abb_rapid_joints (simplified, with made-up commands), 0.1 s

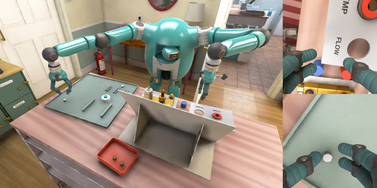R joints 95 54 -85 9 105 -88 -151, 600 -537 914, 0 0 -100, -60 80 0, 23, tips 0 -20 145, 12 20 147, -12 19 147. L joints 106 74 -81 103 -78 85 52, 484 246 981, 1 0 -100, 100 0 1, 36, tips 0 27 145, 12 -26 146, -12 -26 147. Torso joints 447. Base. Camera 1189 104 1460, -77 -21 -60, -27 96 1
T_ROB_R: MoveAbsJ [95.4,53.8,-85.4,9.4,105.2,-88.1,-150.9], v10, fine, tool0;
T_ROB_R: g_MoveTo 22.6;
T_ROB_R: Set_thumb [0.0,-20.2,145.5];
T_ROB_R: Set_index [11.5,19.5,146.8];
T_ROB_R: Set_middle [-11.5,19.5,146.9];
T_ROB_L: MoveAbsJ [106.3,74.1,-81.4,103.3,-77.8,85.4,51.9], v10, fine, tool0;
T_ROB_L: g_MoveTo 36.4;
T_ROB_L: Set_thumb [0.0,27.4,145.3];
T_ROB_L: Set_index [11.5,-26.1,146.2];
T_ROB_L: Set_middle [-11.5,-26.2,146.6];
Set_torso [446.9];
Set_base [0.0,0.0,0.0];

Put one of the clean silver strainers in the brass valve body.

T_ROB_R: MoveAbsJ [95.9,50.1,-85.4,1.6,105.1,-89.2,-154.8], v400, fine, tool0;
T_ROB_R: g_MoveTo 22.5;
T_ROB_R: Set_thumb [0.0,-21.2,145.4];
T_ROB_R: Set_index [11.5,19.2,146.7];
T_ROB_R: Set_middle [-11.5,19.9,146.9];
T_ROB_L: MoveAbsJ [106.3,74.5,-81.4,103.8,-77.8,85.4,52.0], v80, fine, tool0;
T_ROB_L: g_MoveTo 36.6;
T_ROB_L: Set_thumb [0.0,26.9,145.3];
T_ROB_L: Set_index [11.5,-25.8,146.1];
T_ROB_L: Set_middle [-11.5,-25.7,146.6];
Set_base [16.0,-5.4,1.5];
